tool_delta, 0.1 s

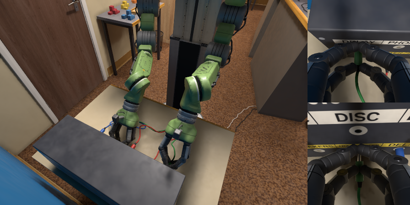R -145 586 324, -31 76 -57, -88 0 48, 0, tips 18 -7 146, 18 4 146, -18 9 147, -18 -7 147. L 44 521 222, -32 76 -57, -88 -1 48, 0, tips 18 5 146, 18 -7 146, -18 -9 146, -18 9 146. Base. Camera 662, -1 73 68, 100 2 0

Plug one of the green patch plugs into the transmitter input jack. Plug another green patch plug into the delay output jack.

R495500499500498500501t501511494i500483491m500480490r500520490 L499500499500499500500t500495498i500509496m500508498r500492497 B501500500
